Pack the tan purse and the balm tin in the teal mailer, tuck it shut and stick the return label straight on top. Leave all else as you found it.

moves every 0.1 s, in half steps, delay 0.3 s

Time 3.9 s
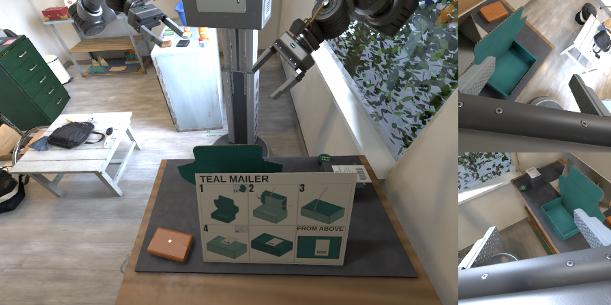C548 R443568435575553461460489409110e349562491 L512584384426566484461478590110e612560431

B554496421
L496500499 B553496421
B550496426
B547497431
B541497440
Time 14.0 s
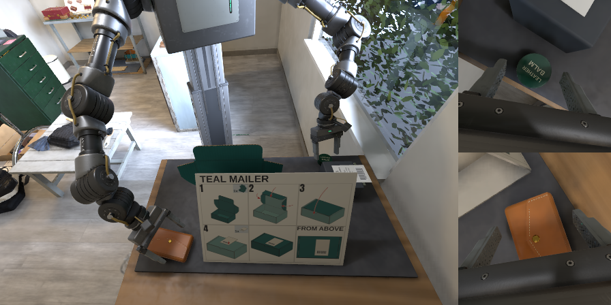C548 R444676308554581480465500406106e391588375 L586676393512591460404500471080e609587472

hold
R498498500500500500466 L498498502500500500464
hold
R502500500
hold
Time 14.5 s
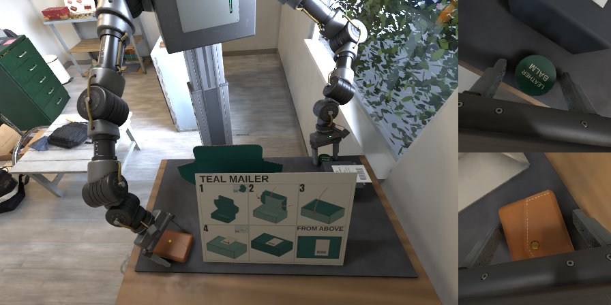C548 R445681308554582480465500406106e403589374 L587682392512591460404500471080e606590471

L500500500
hold
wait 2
R494478509500502500500 L500484502
R487454520500504500500 L496470501
R473448540498512500500 L488462500500502500500
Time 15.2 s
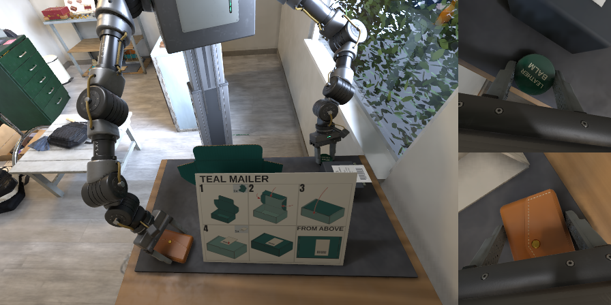C548 R445681308554581480465500406087e403589374 L586682393512591460404500471054e606590471

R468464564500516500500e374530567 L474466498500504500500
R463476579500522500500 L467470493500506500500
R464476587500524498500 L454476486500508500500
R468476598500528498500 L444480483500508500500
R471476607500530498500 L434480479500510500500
